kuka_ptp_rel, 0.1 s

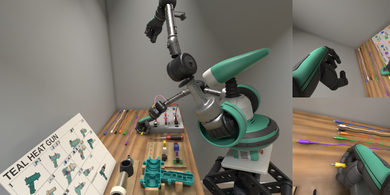R joints 111 8 -106 85 67 -47 88, 558 174 -3, -8 36 -93, 98 19 -1, 3, tips 17 32 106, 18 58 108, 7 43 74, -9 40 66, -20 40 58. L joints 161 19 -81 44 102 -100 -14, 480 134 560, 34 20 -92, -72 68 -12, 13, tips 17 -27 107, 17 -66 107, 6 -44 75, -10 -40 66, -21 -39 59. Torso joints 175. Base. Camera -126 933 536, 62 -74 -27, -78 -63 -5

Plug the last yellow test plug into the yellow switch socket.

R: GRIP(0.0)
R: SET_thumb({thumb_x 0.5, thumb_y 1.8, thumb_z -0.7})
R: SET_index({index_x 0.5, index_y -1.6, index_z -0.7})
R: SET_ring({ring_x 0.0, ring_y -0.5, ring_z -1.0})
R: SET_little({little_x 0.0, little_y 0.5, little_z -1.2})
L: GRIP(12.5)
